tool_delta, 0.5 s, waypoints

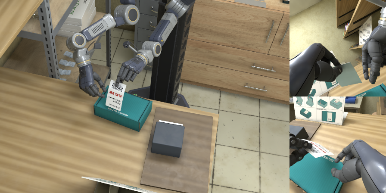R -104 1200 1102, 62 78 -6, -20 8 -98, 6, tips 15 32 124, 16 62 126, 6 44 74, -10 40 66, -21 39 60. L -40 1138 1094, -47 61 -65, 25 79 56, 0, tips 15 -45 122, 17 -53 125, 6 -45 63, -10 -43 56, -22 -42 51. Base. Camera 2174, 5 74 67, 100 -6 0

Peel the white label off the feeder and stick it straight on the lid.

R501500500500500500501t500500500i499501501m500500500r500500500l499500499 L498504501500499499500t504473485i507533479m500501500r500501500l501501501 B501500500
